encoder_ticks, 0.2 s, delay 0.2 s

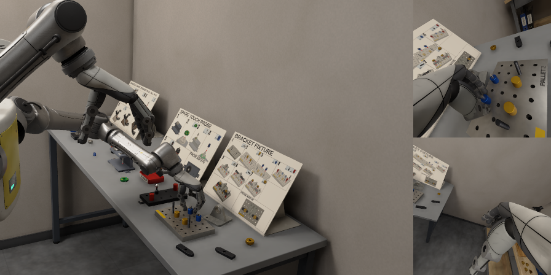R joints 12 110 37 103 -72 96 -153, 399 -396 541, 0 0 -100, 100 0 0, 104, tips 9 -10 133, 25 112 135, 7 113 135, -11 113 131. L joints 51 59 -67 102 46 -43 44, 703 239 41, 3 -5 -100, -92 38 -5, 23, tips 15 -31 134, 26 -71 136, 7 -68 135, -11 -46 61. Torso joints 768. Base. Camera 380 -1227 815, 23 92 -31, 97 -22 7
2183,3296,2464,3221,1227,3136,308,104,9,-10,133,25,112,135,7,113,135,-11,113,131,2624,2716,1289,3205,2566,1554,2554,23,15,-31,134,26,-71,136,7,-68,135,-11,-46,61,768,0,0,2048

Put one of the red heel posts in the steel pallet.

2184,3295,2465,3222,1227,3137,309,104,9,-10,133,25,112,135,7,113,135,-11,113,131,2636,2774,1307,3276,2593,1516,2570,23,15,-30,134,26,-71,136,7,-70,135,-11,-44,70,768,0,0,2048
